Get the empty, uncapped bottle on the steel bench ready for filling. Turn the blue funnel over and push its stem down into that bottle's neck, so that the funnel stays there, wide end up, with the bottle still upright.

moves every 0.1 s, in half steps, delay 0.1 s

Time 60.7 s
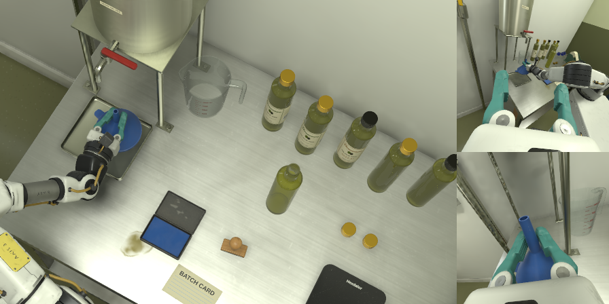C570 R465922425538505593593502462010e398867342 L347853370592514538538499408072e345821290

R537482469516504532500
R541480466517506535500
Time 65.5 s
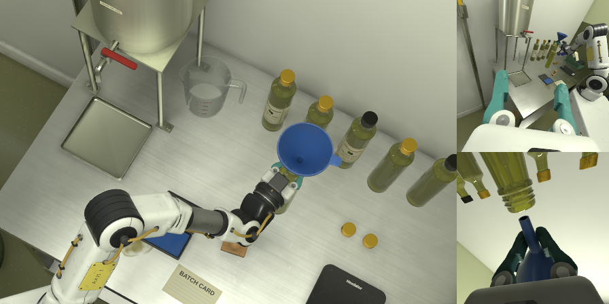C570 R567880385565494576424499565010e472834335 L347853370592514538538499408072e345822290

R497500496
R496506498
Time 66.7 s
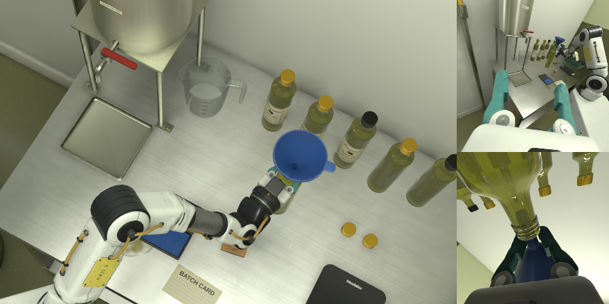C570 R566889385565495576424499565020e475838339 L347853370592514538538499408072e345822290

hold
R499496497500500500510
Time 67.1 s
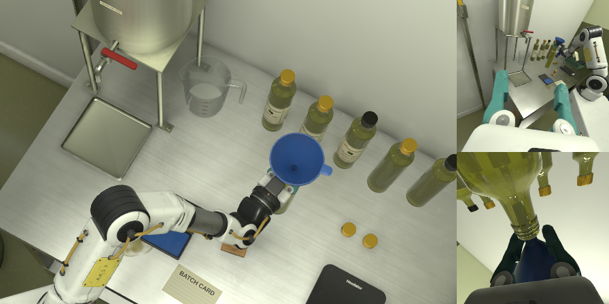C570 R566889385565496576424499565030e475838339 L347853370592514538538499408072e345822290

hold
R500498496503500499512
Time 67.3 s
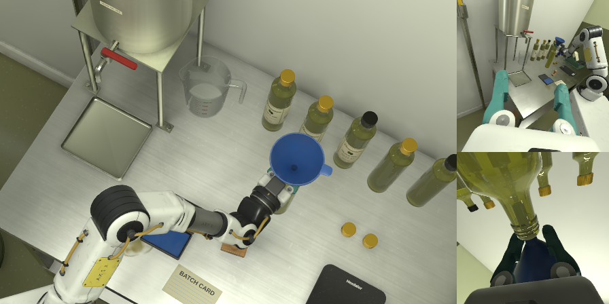C570 R566889385565496576424499565030e475838339 L347853370592514538538499408072e345822290

hold
R499498497500500500500
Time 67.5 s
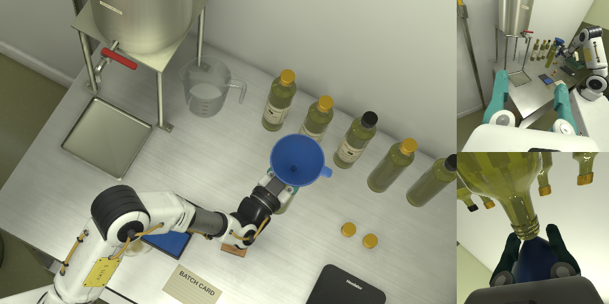C570 R566889385565495576424499565042e475838339 L347853370592514538538499408072e345822290

hold
hold
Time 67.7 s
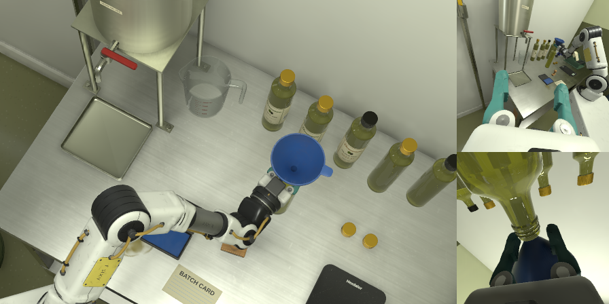C570 R566889385565495576424499565042e475838339 L347853370592514538538499408072e345822290

R497498496
R497504496
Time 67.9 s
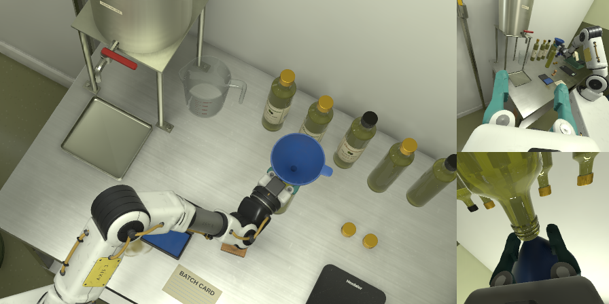C570 R566889385565495576424499565042e475838339 L347853370592514538538499408072e345822290

R497510496
R500512496
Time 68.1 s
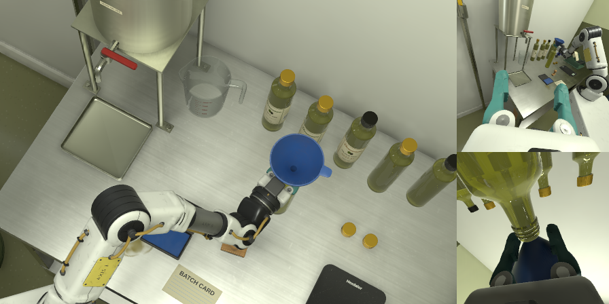C570 R566890385565495576424499565042e475839339 L347853370592514538538499408072e345822290

R500510496
R499506497
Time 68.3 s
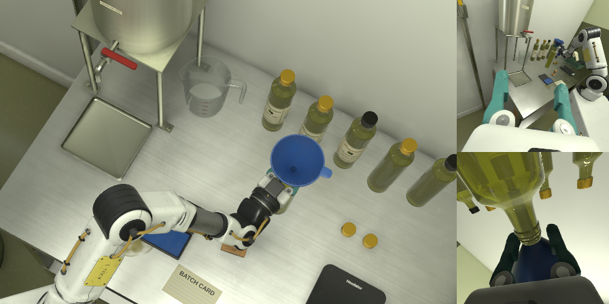C570 R566891385565495576424499565042e475840340 L347853370592514538538499408072e345822290

R497502496
hold
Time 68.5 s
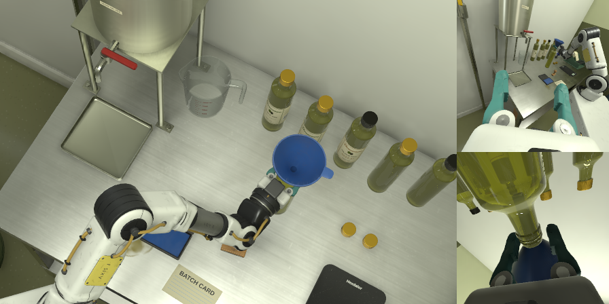C570 R566892385565495576424499565042e476840340 L347853370592514538538499408072e345822290

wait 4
R497498496
hold
hold
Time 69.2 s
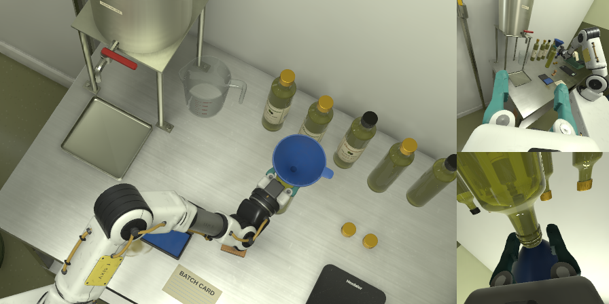C570 R566892385565495576424499565042e476840340 L347853370592514538538499408072e345822290

R497496496
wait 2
R490498484500500500530
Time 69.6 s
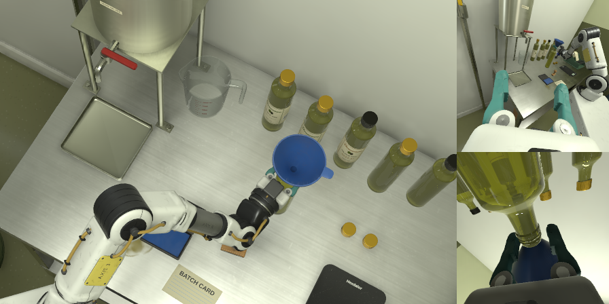C570 R566892385565495576424499565042e476840340 L347853370592514538538499408072e345822290

R476500471
R458500449
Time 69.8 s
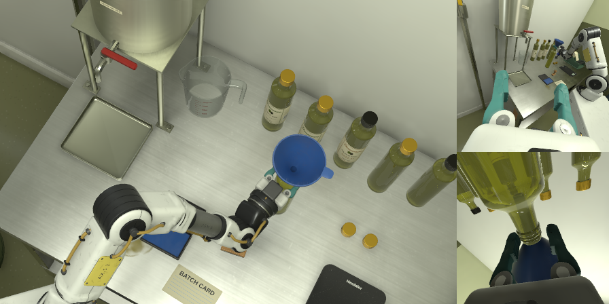C570 R564893383565495576424499565042e475839339 L348853370592514538538499408072e345822290

R443500430
R435502422
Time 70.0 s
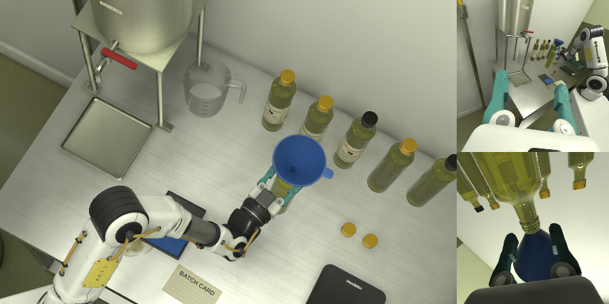C570 R560893378565496576424499565061e474837338 L347853370592514538538499408072e345822290

R437502428
R450502443
